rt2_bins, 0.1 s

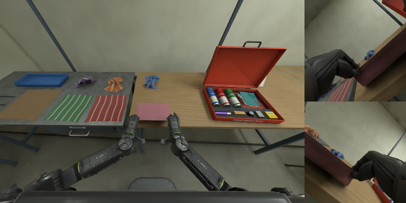R 479 -105 69, 71 5 -70, 70 5 71, 0, tips 11 31 105, 18 38 104, 4 41 107, -10 38 102, -23 75 92. L 480 96 68, 70 -6 -71, -71 6 -70, 0, tips 13 -32 106, 19 -39 104, 3 -40 106, -10 -38 102, -23 -39 92. Base. Head 0 49. Camera 129 1 636, 66 0 -75, 0 -100 0

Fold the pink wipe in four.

0 134 128 132 127 138 128 255 128 128 128 128 128 128 128 128 128 128 128 128 128 128 128 134 128 131 129 139 127 255 128 128 128 128 128 128 128 128 128 128 128 128 128 128 128 128 128 128 128 128
